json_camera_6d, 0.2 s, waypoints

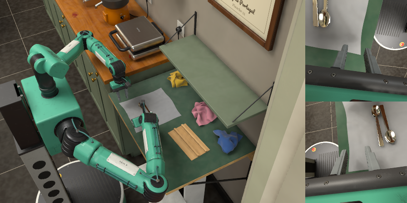R -77 100 1899, -28 4 96, 90 -34 28, 38. L -172 -23 2017, 10 78 62, -90 33 -27, 36. Base. Camera 1504, -5 -69 -72
{"right": {"position": [-0.077, 0.100, 1.899], "rotation": [-0.334, -0.941, -0.058, 0.900, -0.337, 0.277], "gripper": 0.038}, "left": {"position": [-0.172, -0.023, 2.017], "rotation": [0.416, 0.536, -0.735, -0.904, 0.331, -0.270], "gripper": 0.036}, "base": [0.000, 0.000, 0.000]}

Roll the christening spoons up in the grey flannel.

{"right": {"position": [-0.078, 0.105, 1.909], "rotation": [-0.335, -0.940, -0.058, 0.900, -0.337, 0.276], "gripper": 0.038}, "left": {"position": [-0.154, -0.010, 2.027], "rotation": [0.424, 0.612, -0.668, -0.904, 0.338, -0.263], "gripper": 0.036}, "base": [0.000, 0.000, 0.000]}
